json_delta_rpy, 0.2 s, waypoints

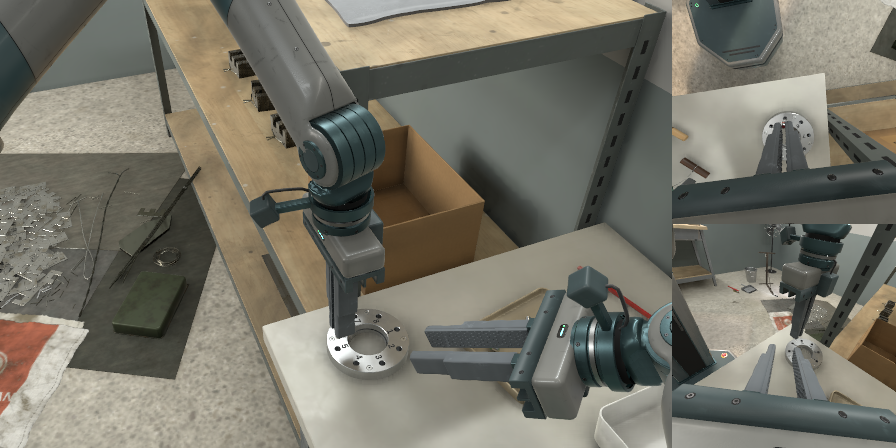R 549 115 977, -53 68 -50, 79 62 0, 30. L 496 238 917, 1 -1 -100, 0 100 -1, 7. Camera 280 -255 1518, 30 71 -63, 92 -39 0

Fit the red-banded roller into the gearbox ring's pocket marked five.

{"right": {"position": {"x": 0.0, "y": -1.0, "z": 1.4}}, "left": {"position": {"x": -1.0, "y": 1.6, "z": -6.0}, "rotation": {"roll": 0.8, "pitch": 0.4, "yaw": 0.0}, "grip": 0.00}}
